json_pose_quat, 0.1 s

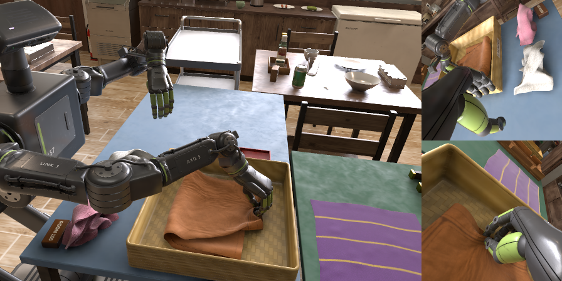R 668 -8 23, 1 0 -100, 100 -4 1, 0, tips 20 49 119, 27 59 125, 4 54 123, -12 54 121, -27 55 109. L 315 219 170, 0 1 -100, -41 91 1, 52, tips 15 -14 124, 21 -80 125, 4 -80 125, -12 -81 122, -28 -83 109. Base. Camera 625 -737 667, -11 85 -52, 99 16 5
{"right": {"position": [0.668, -0.008, 0.023], "rotation": [0.005, 0.721, 0.693, 0.004], "gripper": 0.000, "thumb": [0.020, 0.049, 0.119], "index": [0.027, 0.059, 0.125], "middle": [0.004, 0.054, 0.123], "ring": [-0.012, 0.054, 0.121], "little": [-0.027, 0.055, 0.109]}, "left": {"position": [0.315, 0.219, 0.170], "rotation": [0.001, -0.208, 0.978, 0.003], "gripper": 0.052, "thumb": [0.015, -0.014, 0.124], "index": [0.021, -0.080, 0.125], "middle": [0.004, -0.080, 0.125], "ring": [-0.012, -0.081, 0.122], "little": [-0.028, -0.083, 0.109]}, "base": [0.000, 0.000, 0.000]}

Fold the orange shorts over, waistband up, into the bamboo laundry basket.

{"right": {"position": [0.667, -0.007, 0.019], "rotation": [0.002, 0.721, 0.693, 0.001], "thumb": [0.020, 0.072, 0.105], "index": [0.020, 0.038, 0.115], "middle": [0.004, 0.047, 0.120], "ring": [-0.012, 0.054, 0.122], "little": [-0.027, 0.056, 0.109]}, "left": {"position": [0.315, 0.219, 0.169], "rotation": [0.001, -0.209, 0.978, 0.003], "thumb": [0.015, -0.013, 0.124], "ring": [-0.012, -0.082, 0.122]}}
